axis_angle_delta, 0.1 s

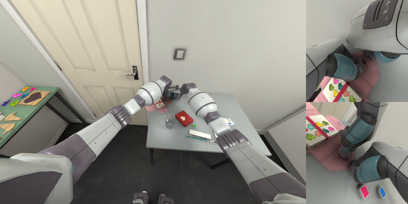R 833 -123 801, 10 -10 -99, 73 68 1, 0, tips 47 79 126, 30 54 79, 7 50 80. L 788 -31 803, -36 -6 -93, -93 -11 36, 0, tips 46 -81 125, 28 -55 79, 8 -50 80. Base. Camera 114 9 1539, 66 8 -75, 12 -99 0

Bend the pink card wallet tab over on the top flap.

right position: 0.5 -0.2 1.7; rotation: -0.54 0.79 -0.28 0.1; thumb: -0.1 0.4 -0.3; index: 0.0 0.0 0.0; middle: 0.0 0.0 0.0
left position: -0.2 0.6 1.2; rotation: 0.39 0.92 0.04 1.3; thumb: -0.1 -0.1 0.2; index: 0.0 0.0 0.0; middle: 0.0 0.0 0.0
